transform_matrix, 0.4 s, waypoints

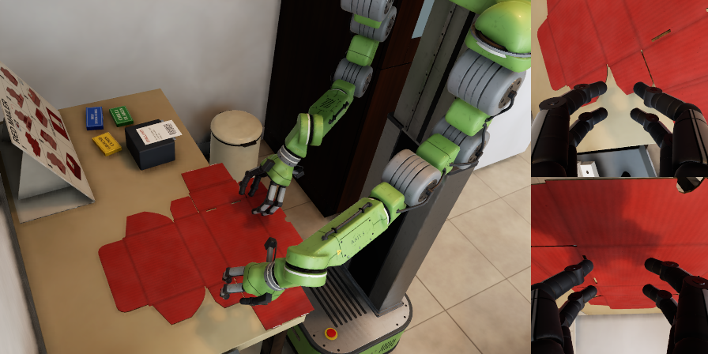R 426 -63 52, 55 0 -84, 0 100 1, 60, tips 18 -38 147, 18 38 147, -18 38 147, -18 -38 147. L 600 184 78, 28 -47 -83, -80 36 -47, 30, tips 19 23 146, 18 -23 146, -18 -23 146, -18 22 147. Base. Camera 937 717 1062, -40 -59 -70, -87 47 11
right matrix: -0.836 0.004 0.549 0.426 0.007 1.000 0.003 -0.063 -0.549 0.007 -0.836 0.052; gripper: 0.060; thumb: 0.018 -0.038 0.147; index: 0.018 0.038 0.147; middle: -0.018 0.038 0.147; ring: -0.018 -0.038 0.147
left matrix: -0.525 -0.803 0.280 0.600 -0.803 0.359 -0.475 0.184 0.281 -0.475 -0.834 0.078; gripper: 0.030; thumb: 0.019 0.023 0.146; index: 0.018 -0.023 0.146; middle: -0.018 -0.023 0.146; ring: -0.018 0.022 0.147
base: 0.000 0.000 0.000

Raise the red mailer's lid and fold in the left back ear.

right matrix: -0.840 0.025 0.542 0.396 0.010 0.999 -0.030 -0.045 -0.542 -0.020 -0.840 0.031; gripper: 0.061; index: 0.018 0.037 0.147; middle: -0.018 0.037 0.147; ring: -0.018 -0.037 0.147
left matrix: 0.131 -0.962 0.239 0.616 -0.696 -0.261 -0.669 0.186 0.706 -0.078 -0.704 0.074; thumb: 0.019 0.024 0.147; index: 0.018 -0.023 0.147; middle: -0.018 -0.023 0.147; ring: -0.018 0.023 0.147
